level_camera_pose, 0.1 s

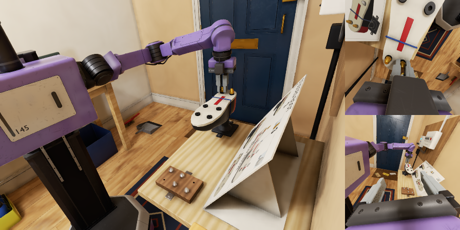R -362 120 295, 67 15 73, 71 -41 -57, 94. L 160 328 731, 0 100 0, -88 0 47, 14. Camera 1293, -7 50 86, 99 14 0
R410530324567515573571459443094 L540582433500600500412500547014

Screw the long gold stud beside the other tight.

L540582433500600500450500587010
